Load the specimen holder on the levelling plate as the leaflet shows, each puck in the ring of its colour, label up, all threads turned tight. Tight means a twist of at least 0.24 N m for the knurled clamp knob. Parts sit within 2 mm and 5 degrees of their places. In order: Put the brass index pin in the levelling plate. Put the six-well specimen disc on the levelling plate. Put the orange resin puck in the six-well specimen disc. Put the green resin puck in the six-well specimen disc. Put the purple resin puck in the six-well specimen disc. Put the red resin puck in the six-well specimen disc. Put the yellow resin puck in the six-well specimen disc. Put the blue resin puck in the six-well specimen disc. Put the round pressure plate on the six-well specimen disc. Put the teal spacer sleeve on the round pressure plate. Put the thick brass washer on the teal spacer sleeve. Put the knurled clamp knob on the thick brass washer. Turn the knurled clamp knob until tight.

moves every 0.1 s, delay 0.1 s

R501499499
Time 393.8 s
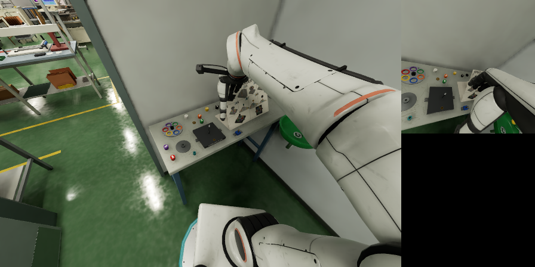C548 R527591379501600500510500599136t521485675i530648677m506649678r482650673l460647646e546531243 E506548

Ri499500500m500498500
R501500500i497500500m500473498r500485502l500497502
Ri494500500m501437479r501441491l502469509
Ri493500499m502423446r502416458l509424494
Rm503445439r503430424l510414454
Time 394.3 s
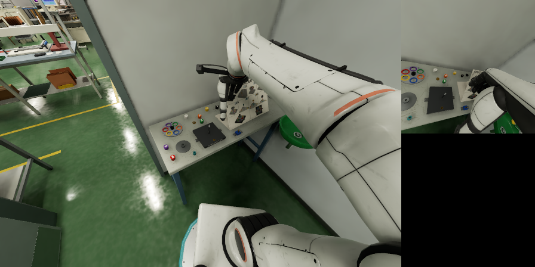C548 R527591379501600500510500599127t521485675i527648677m506617674r482626674l461638650e546531243 E506548

Rm502477457r501468434l506445436
Rm501495483r501494466l501486451
Rm500498491r501500492l500501478
Ri499501500m500500493r501501497l501502491
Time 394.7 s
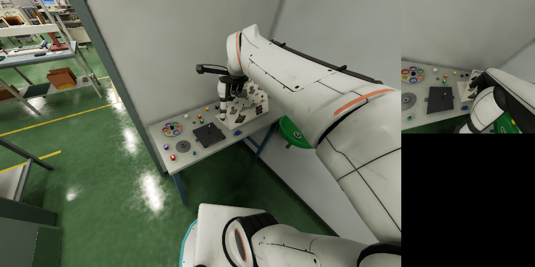C548 R527591379501600500511500599097t521484675i522643678m509562612r485557597l469554593e546531243 E506548

R503503501500499500500t500506501i500496500
R507510504500498500500t500511501i500490500
R512518509501497500500t500513501i500488500
R516525513501495500500t500513500i500489500
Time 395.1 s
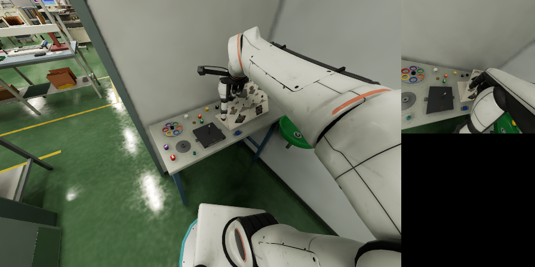C548 R529593380501600500509500600088t522490676i522638678m509562605r486557594l470556585e545531244 E506548

R520530516501494501500t500512500i500488500
R522534517501494501500t500512500i500488500
R523535518502494500500t500513500i500489500
R523535518502494500500t500512500i500488500
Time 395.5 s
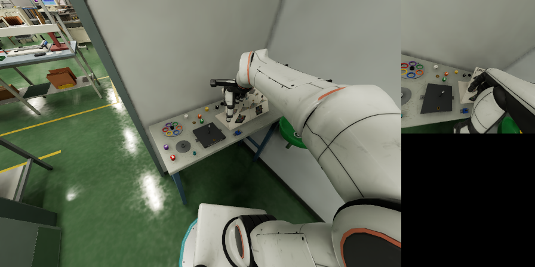C548 R536606386500600500500500600064t522506677i522622678m509562605r486557594l470556585e543530250 E506548

R524535518502494500500t500511500i500488500
R524535517502493500500t500510500i500488500
R524536517502493500500t500510500i500488500
R523536518502494500500t500510500i500494500
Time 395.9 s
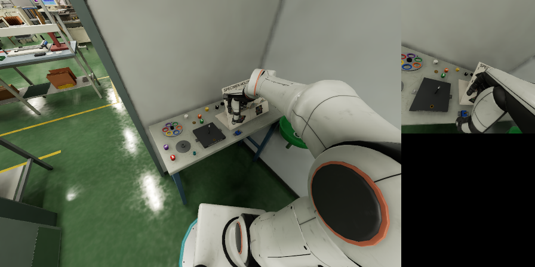C548 R546621394500600501490499599042t522521677i522607678m509562605r486557594l470556585e543529262 E506548

R523535518502494500500t500510500i500495500
R523535518502493500500t500499500
R523534518502493500500t500507499i500487498m500500498r500500498l500500498
R523535518502494500500t499502500i499497500m500500501r500499500l501500500
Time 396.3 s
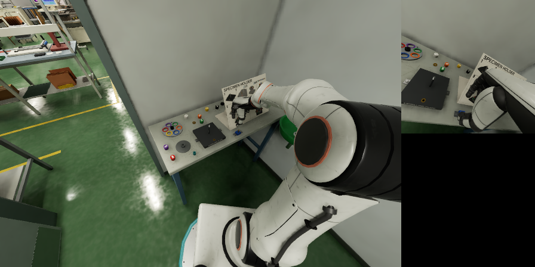C548 R556637402500600502479498598028t522531677i522600678m509562605r486557594l470556585e547531278 E506548

R522534517502494501500t500504500m500500501r500500501
R520533515502494501500t500502500i499500500r500500501
R517528513502495500500t500502500i500501500
R513523511502496500500
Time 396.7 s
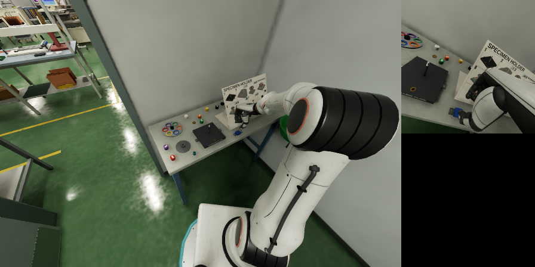C548 R565653410498600503470496595023t521534676i521596678m509561605r486557594l470556585e554537293 E506548

R508517507
R505512503
R502507500501500499500
hold
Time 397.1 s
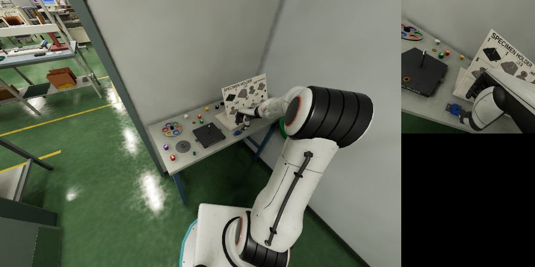C548 R570662413498600504466495594022t521536676i522597678m509562605r486557594l470556585e558541301 E506548

hold
hold
hold
hold
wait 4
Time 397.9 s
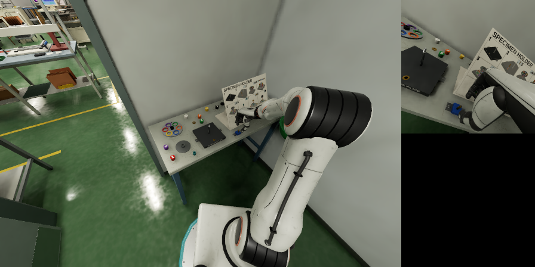C548 R570662413499600505466495594022t521536676i522597678m509562605r486557594l470556585e558541301 E506548

R500498498
hold
R500499499
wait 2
R499502498
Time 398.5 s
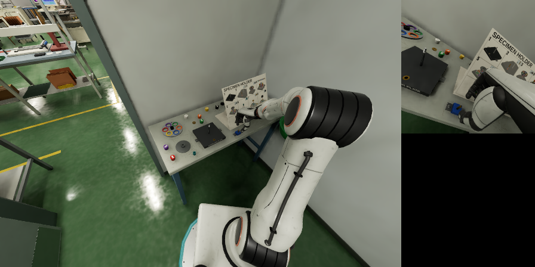C548 R570662413499600505466495594022t521536676i522597678m509562605r486557594l470556585e558541301 E506548

R499508497
R499512497500499501500
R499512498
R500511498
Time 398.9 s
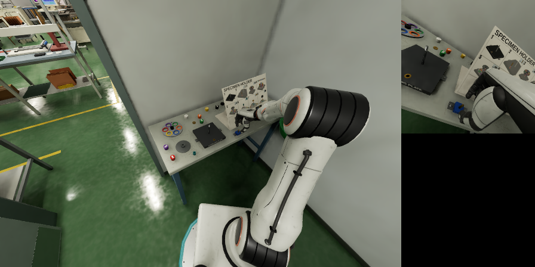C548 R569665413498600505465495594022t521536676i522597678m509562605r486557594l470556585e558542302 E506548

R500509499
R500504499
R500501499
hold
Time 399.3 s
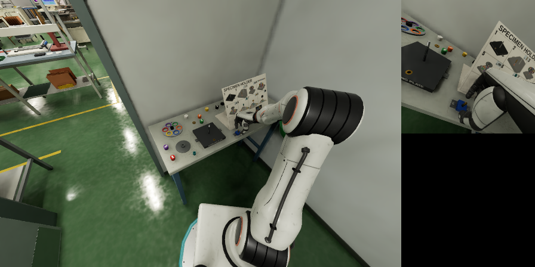C548 R569670412498600504465495594022t521536676i522597678m509562605r486557594l470556585e559543304 E506548

hold
Rt500503500i500497500
Rt500504500i500495500
Rt500504500
Rt500504500i500495500
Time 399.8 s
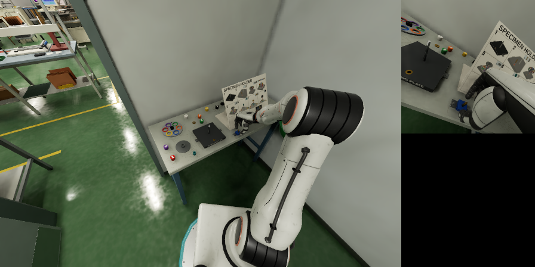C548 R569670412498600505465495594018t522539676i522594678m509562605r486557594l470556585e559543304 E506548

Rt500503500i500495500
Rt500503500i500495500
Rt500504500i500494500
Ri500494500
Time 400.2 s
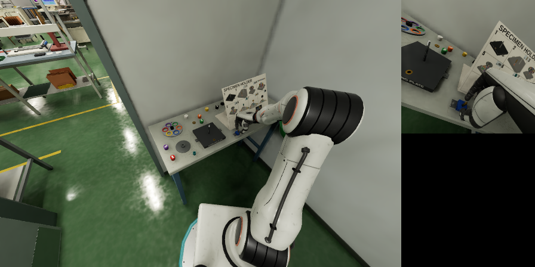C548 R569670412498600505465495594011t522542676i522588678m509562605r486557594l470556585e559543304 E506548

Rt499504500i500494500
Rt500504500i501494500
Rt500504500i501494500
Rt500504500i501494500
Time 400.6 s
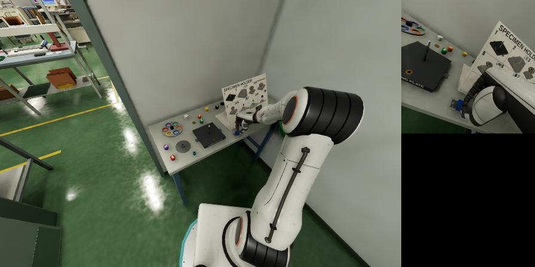C548 R569670412498600505465495594002t521547676i523580679m509562605r486557594l470556585e559543304 E506548

Rt500504500i501494500
Rt499504500
Rt500501500i500496499
Rt501505498i501493497m500500498r500500498l500500498
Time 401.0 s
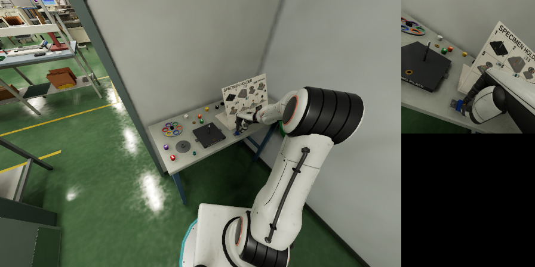C548 R569670412498600505465495594000t521550677i524577679m509562605r486557594l470556585e559543304 E506548

Rt501508497i501489496m500499495r500500496l500500496
Rt501510497r500500496l501500496
Rt501510497i502489496m500500495r500500496l501501496
Rm500500495r500500496l501501496
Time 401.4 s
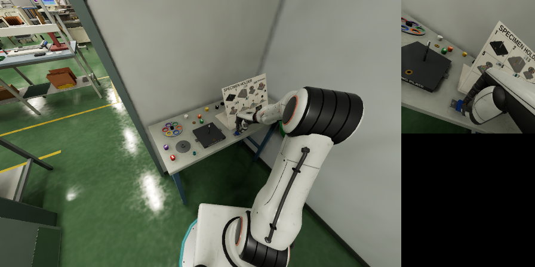C548 R569670412498600505465495594000t521551676i523575679m509561601r486557590l470556581e559543304 E506548

Rr500501496
Rm500500496r500501496l500501497
Rm500500496r500501496l500501497
R499497499
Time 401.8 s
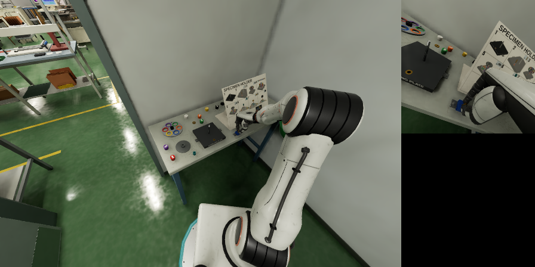C548 R569670412498600505465495594000t521551676i524575678m509561595r486558585l470557577e559543304 E506548

R495490497500499500500m500501496r499501497l500501497
R487484493500497500500
R472485487500494500500m500501497r499502498l500501498
R458489481500491500500m500502498r500502498
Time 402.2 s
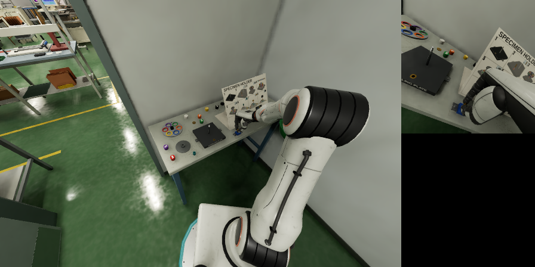C548 R565665411498600505462495592000t521551676i524575678m509562591r486558581l469559573e557541301 E506548

R451493479500489500500
R450495478500489500500
R450497478499489500500
R453497479499489501500
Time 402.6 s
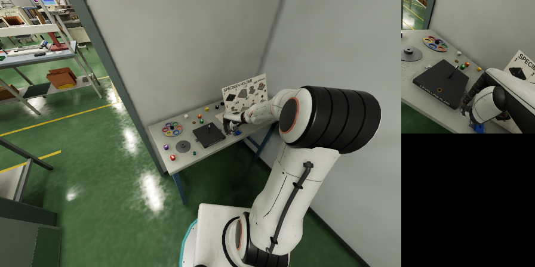C548 R544663402498600505448495585000t521551676i524575678m509564589r486560580l469559572e551537294 E506548

R458498482500490501500
R466500485500492501500
R478503489499495501500
R489504494499497501500
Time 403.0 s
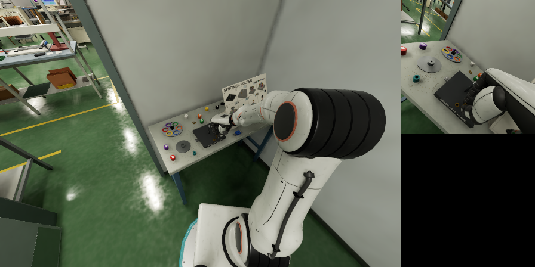C548 R527663395498600504437495578000t521551676i524575678m509564589r486560580l469559572e546535290 E506548

R496502497
R499500499
hold
hold
hold
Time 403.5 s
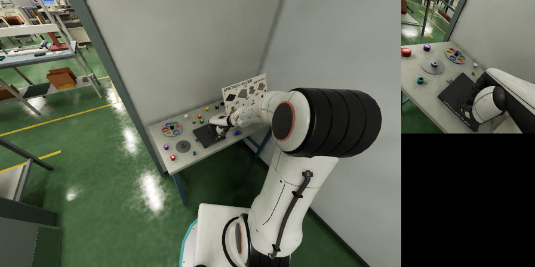C548 R525664394497600503436496576000t521551676i524575678m509564589r486560580l469559572e545535290 E506548

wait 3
R501502500
R501504500t502509498i501490497r499501499
R501503500
R501502500
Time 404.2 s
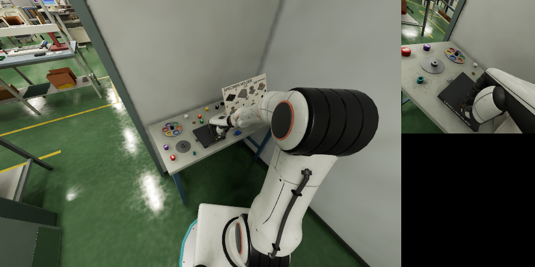C548 R525665394497600503436496577000t521551676i523575678m509564589r486560580l469559572e545535291 E506548

R501502499
R501502499
R500502499
R500502500
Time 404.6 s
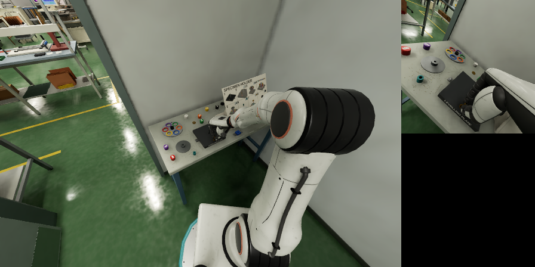C548 R525666394497600503436496576000t521551676i523575679m509564589r485561579l469559572e546536292 E506548

R500503500
R500504501
R500504501
R500504500
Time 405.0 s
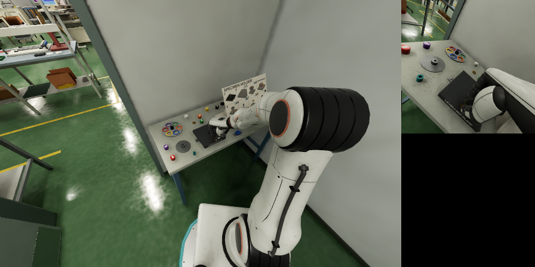C548 R525668395497600503436496577000t522551676i523575679m509564589r485561579l469559572e546536294 E506548

R500502499501500500500
hold
R500499499500500500500
hold
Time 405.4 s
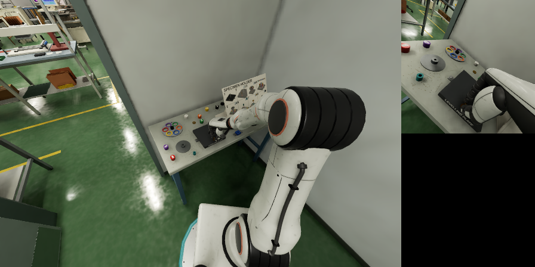C548 R525669395497600504436495576000t522551676i523575679m509564589r485561579l469559572e546537294 E506548

hold
hold
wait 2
Rt501507498i501493498
Rt500502499i500498499
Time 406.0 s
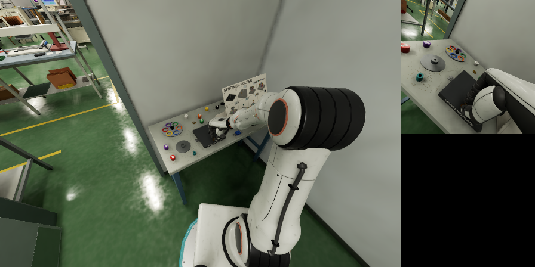C548 R525669395497600503436495577000t522551676i523575679m509564589r485561579l469559572e546537294 E506548

Rt500499500i500501500
Rt500499500i500501500
Rt500498500i500502500
Rt500498500i499502500
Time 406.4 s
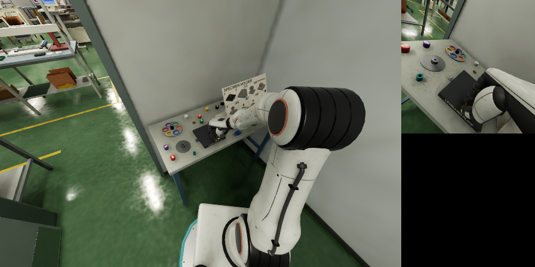C548 R525669395497600504436495577000t521549677i523576679m509564589r485561579l469559572e546537294 E506548

Rt500494500i499508499m500500503r500499502l500499502
Rt500489500i498515499m500497506r500499505l501497504
Rt500485500i498519500m500498511r500498505l501497508
Rt500490500m500500507r500498509l501499504
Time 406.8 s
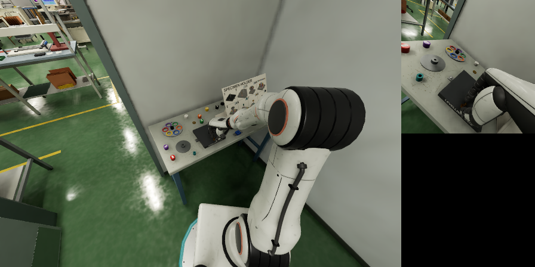C548 R525669395497600504436495576009t521543677i522583678m509563592r486559582l469558574e546537294 E506548

Rt500496500m500501506l501500503
Rt500502500m500500503r500501505l501500502
Rt500502500m500500503r500500503
Rm500500503r500500503l500500502
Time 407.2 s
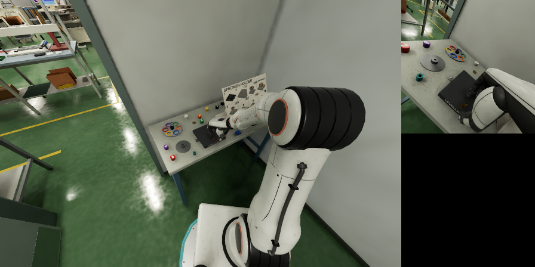C548 R525669395497600504436495576024t521534677i521598678m509562601r486558590l469556580e546537294 E506548

Rl500500502
Rm500500502l500500503
R500497499m500500502
R499489498500499500500
R496482496500497500500l501499501
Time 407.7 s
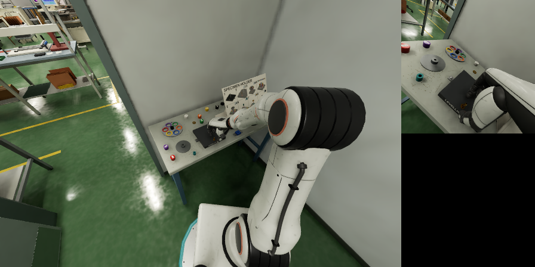C548 R525669395497600503436495577023t521535677i521598679m509562604r486558593l469556584e546537294 E506548

R490482492500494500500
R486488489500491500500
R488493490500492500500
R492497493499495500500
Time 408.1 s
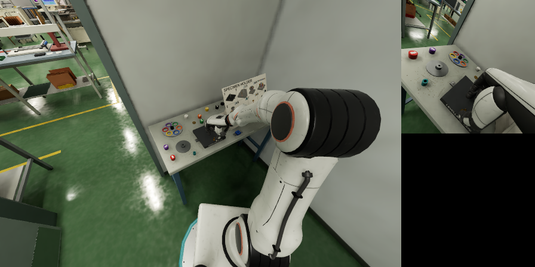C548 R521662392497600504429495571023t521535677i521598679m509562605r486558593l470555585e545535290 E506548

R496499496
hold
hold
hold
Rt500498501i500503501m499500502
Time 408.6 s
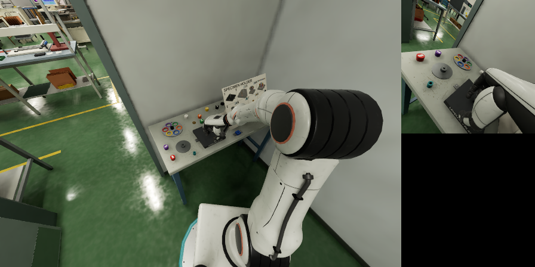C548 R518662390497600503426496567023t521535677i521598679m509562605r486558593l470555585e544535289 E506548

Rt500487502i501515502m499499516
Rt500469503i504529502m497519549
Rt500459499i508538499m497562566
Rt501467497i508533496m498576552
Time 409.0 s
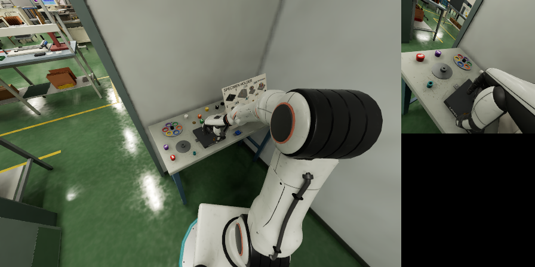C548 R518662390497600502426496567060t521513680i524621681m507569642r486558593l470555585e544535289 E506548

Rt500478496i508518498m503559521
Ri505510498m503530502
Rm502515499
hold
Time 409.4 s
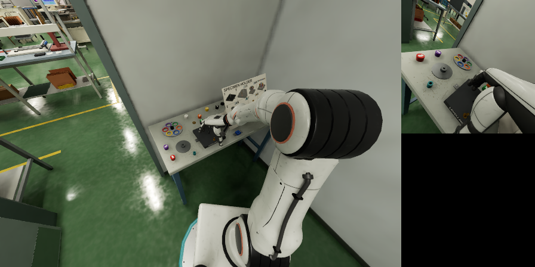C548 R518662390497600502426496567136t521485675i533648677m508643678r486558593l470555585e544535289 E506548

R500499500t500508501i500494501m500495500
R494499502500498500500t500514501i500489501m500488500
R487499505500496500500t500516501i500488500m500488500
R480499509500494500500t500513500m501488500
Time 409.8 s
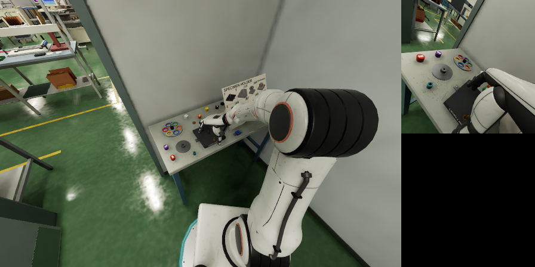C548 R516662391497600502425496566122t521495676i533639680m508638678r486558593l470555585e544535290 E506548

R474499512500492500500t500514500i501493499m501488500
R468499514500490500500t500515500i500489500m500488500
R465499516501489500500t500514500i500487500m500488500
R464499516501489500500t500511500i500487500m500488500
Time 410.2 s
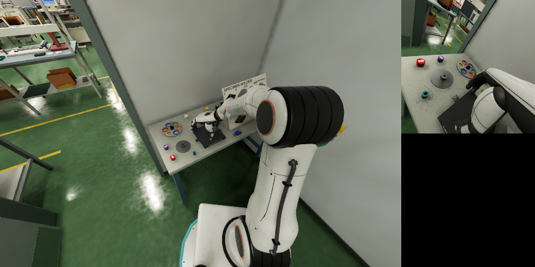C548 R502662398498600501416497553086t521515676i533624678m509622678r486558593l470555585e540539299 E506548

R464499516500489500500t500510500i500488500m500488500
R463499517500489500500t500509500i500488500m500488500
R463499517501489501500t500508500i500488500m500488500
R464498516501489501500t500508500i500488500m500488500
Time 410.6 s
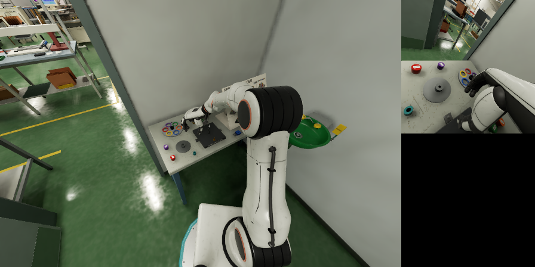C548 R488662405499600500408499540062t521526676i533611678m509608678r486558593l470555585e536544307 E506548

R464498516500489501500t500508500i500488500m500490500
R464498516500489501500t500508500i500495500m500495500
R464499516501489501500t500502500i500495500m500497500
R464499517501489500500t500502500m500499500
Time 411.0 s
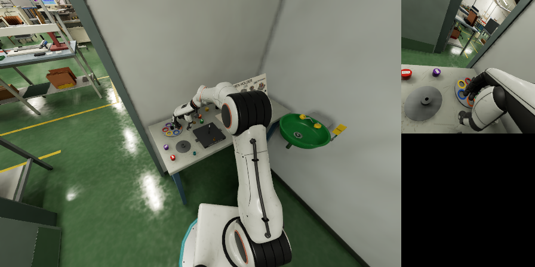C548 R469662414499600500402499521041t521535676i534599678m509597678r486558593l470555585e527556320 E506548

R465499516501489500500i500498500m500498500l500500499
R468500515501490501500t500501500i500499500m500499500l501500500
R471500513501492501500t500502500i500499500
R476501510500493501500t500501500m500501500
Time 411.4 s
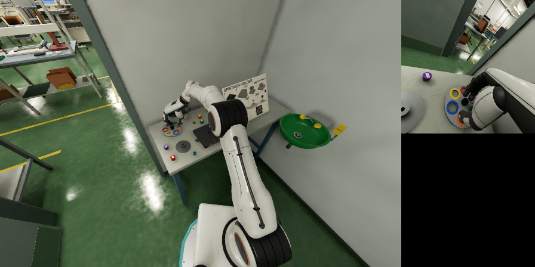C548 R456662420500600500400500507039t521536677i533596678m509595678r486558593l470555584e521566327 E506548

R483503507500495501500
R491505505501497501500
R495505502
hold
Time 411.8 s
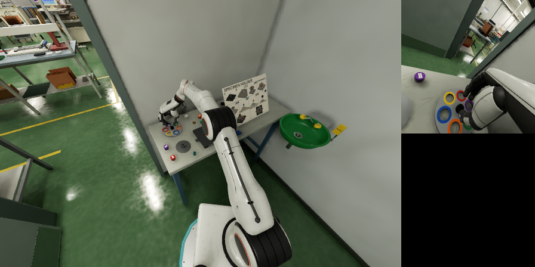C548 R449665423500600500400500500038t521537677i533596678m509596678r486558593l470555585e516577333 E506548

hold
hold
hold
hold
R501499499
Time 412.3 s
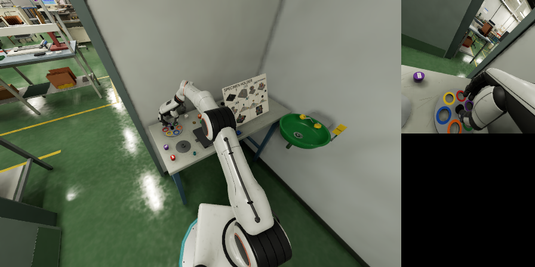C548 R449665424499600500400499501038t521537677i533596678m509596678r486558593l470555585e516577333 E506548

hold
R502499499
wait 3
R502504499
R502510499500499500500
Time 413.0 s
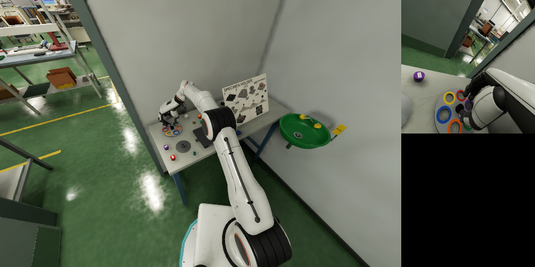C548 R449665424499600500400499501038t521537677i533596678m509596678r486558593l470555585e516577333 E506548

R502513499
R502511499
R501508499
R501507499
